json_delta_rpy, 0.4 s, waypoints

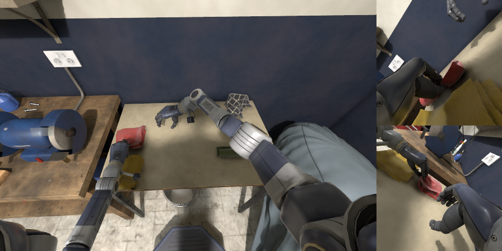R 618 84 904, 1 26 -96, 7 96 26, 50, tips 15 14 124, 21 79 125, 4 79 125, -12 80 122, -28 82 109. L 548 290 828, 70 10 -71, -71 15 -69, 0, tips 15 -40 124, 20 -53 126, 4 -54 126, -13 -47 122, -28 -49 109. Base. Head -3 50. Camera 111 -3 1504, 64 -4 -77, -5 -100 0

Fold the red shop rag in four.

{"right": {"position": {"x": 0.0, "y": 0.2, "z": 0.0}, "thumb": {"thumb_x": 0.1, "thumb_y": 0.0, "thumb_z": 0.0}, "index": {"index_x": 0.0, "index_y": 0.1, "index_z": 0.0}, "middle": {"middle_x": 0.0, "middle_y": 0.1, "middle_z": 0.0}, "ring": {"ring_x": 0.0, "ring_y": -0.7, "ring_z": 0.0}, "little": {"little_x": 0.0, "little_y": 0.2, "little_z": 0.0}}, "left": {"position": {"x": -2.3, "y": -0.2, "z": 1.7}, "grip": 0.23, "thumb": {"thumb_x": 0.5, "thumb_y": 13.5, "thumb_z": -0.1}, "index": {"index_x": 0.2, "index_y": -15.0, "index_z": 0.1}, "middle": {"middle_x": -0.4, "middle_y": -12.9, "middle_z": -1.2}, "ring": {"ring_x": -1.0, "ring_y": -20.4, "ring_z": -0.1}, "little": {"little_x": -1.1, "little_y": -20.3, "little_z": -0.1}}, "base": {"forward": -0.1, "left": 0.2, "turn_left": 0.0}}
